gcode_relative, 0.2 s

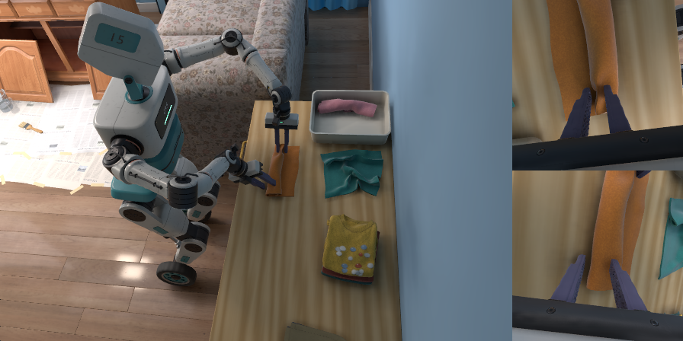R 500 -76 29, 48 22 -85, 87 1 50, 42. L 538 99 37, -3 -22 -97, -100 0 3, 22. Base. Camera 768 -1082 1493, -18 58 -79, 98 14 -11

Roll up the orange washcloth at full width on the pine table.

T2 G91 G1 X-0.5 Y-1.3 Z14.4 A-0.3 B-4.1 C0.0 S22.3
